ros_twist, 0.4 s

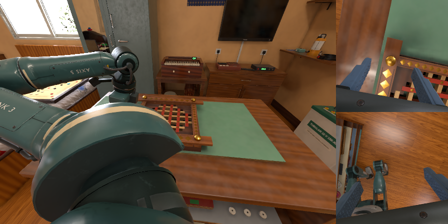R 350 -329 1141, 0 0 -100, 0 -100 0, 110. L 67 492 942, -20 12 -97, 50 86 0, 73. Base. Head 66 35. Camera 65 81 1229, 34 75 -57, 91 -41 0

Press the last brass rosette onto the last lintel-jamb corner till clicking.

right_twist: {linear: {x: 0.000, y: 0.000, z: 0.000}, angular: {x: 0.00, y: 0.00, z: 0.00}}
right_gripper: {position: 0.110}
left_twist: {linear: {x: 0.000, y: 0.000, z: 0.155}, angular: {x: 0.01, y: -0.01, z: 0.00}}
left_gripper: {position: 0.110}
cmd_vel: {linear: {x: 0.000, y: 0.000}, angular: {z: 0.000}}
head: {pan: 0.00, tilt: 0.00}
